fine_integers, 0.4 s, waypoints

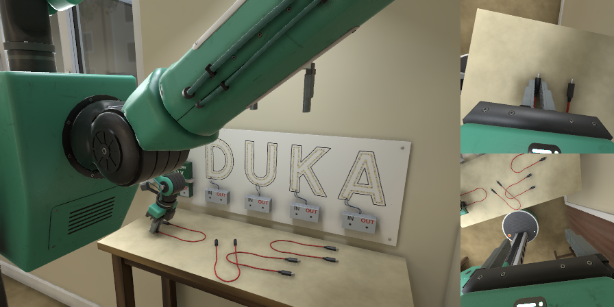R 370 -338 490, 0 0 -100, 0 -100 0, 110. L 464 176 16, -5 43 -90, 99 11 0, 11. Camera -210 -586 532, 82 52 -23, 54 -84 0
37031,-33830,49019,-31396,1,28,11000,46426,17590,1555,-18542,-20685,-4182,1148

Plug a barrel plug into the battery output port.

37034,-33844,49014,-31405,2,16,11000,46474,17587,2889,-18682,-20670,-4172,0
